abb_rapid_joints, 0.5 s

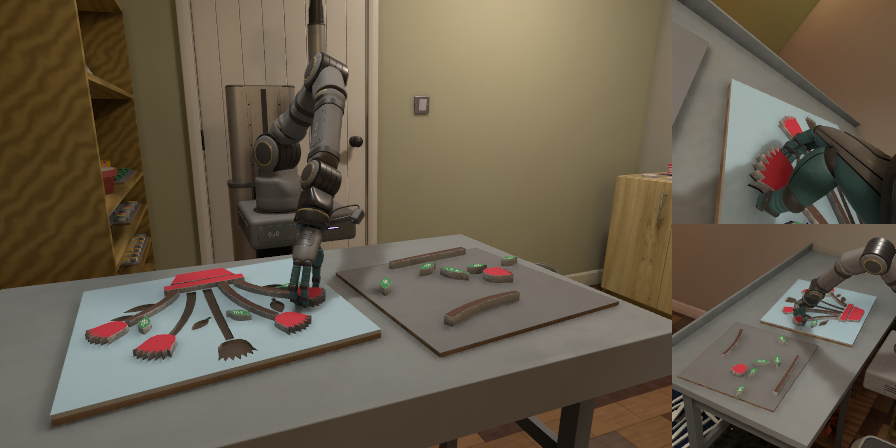R joints -35 41 -40 110 -8 10 54, 534 -51 28, -1 0 -100, 79 -62 -1, 50, tips 12 8 105, 18 71 106, 3 70 105. Torso joints 523. Base. Camera 1211 -233 329, -92 32 -24, 33 94 -2
MoveAbsJ [-34.6,40.6,-39.5,110.0,-8.3,9.9,54.3], vmax, fine, tool0;
g_MoveTo 50.0;
Set_thumb [12.5,7.9,105.0];
Set_index [18.0,70.9,105.8];
Set_middle [3.4,70.1,105.3];
Set_torso [523.1];
Set_base [0.0,0.0,0.0];

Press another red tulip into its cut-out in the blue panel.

MoveAbsJ [-35.7,38.1,-40.6,110.6,-8.9,11.7,53.8], vmax, fine, tool0;
g_MoveTo 50.9;
Set_thumb [12.7,8.3,105.0];
Set_index [18.0,70.9,104.7];
Set_middle [3.4,69.6,105.3];
Set_base [0.1,0.0,0.0];
